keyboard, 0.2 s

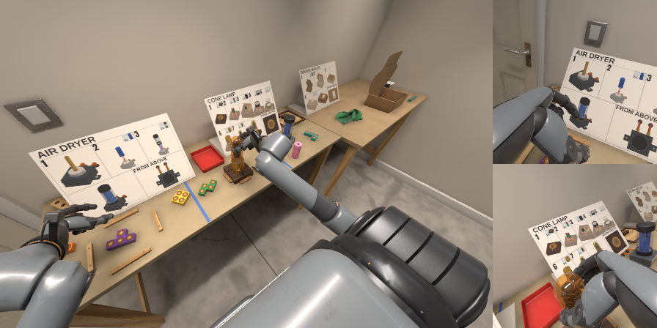R -35 421 533, -76 62 21, 28 1 96, 45, tips 17 15 124, 26 76 124, 6 77 125, -14 43 56. L -415 425 228, 21 69 69, 95 1 -30, 29, tips 16 -15 123, 26 -77 125, 6 -44 74, -13 -40 66. Base. Head -33 45. Camera 594, 0 71 71, 100 0 0

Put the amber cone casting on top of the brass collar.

R> d1 f2 x15 L> x1
